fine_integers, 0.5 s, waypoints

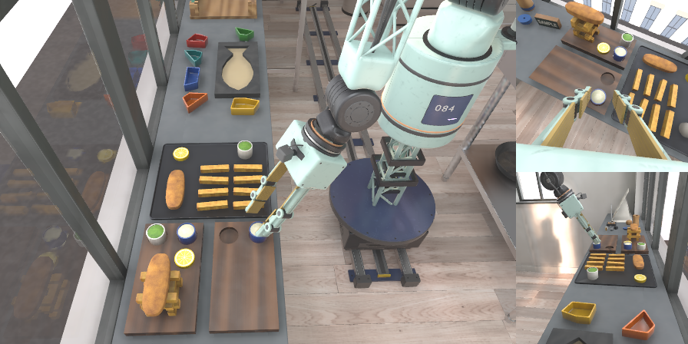R 545 -606 81, 16 -49 -86, -95 -31 0, 57. Camera 1009 -632 793, -64 3 -76, 3 100 1
54478,-60552,8067,22338,-16203,6184,5731

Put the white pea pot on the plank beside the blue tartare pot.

43237,-61273,10545,24188,-14113,6591,5730
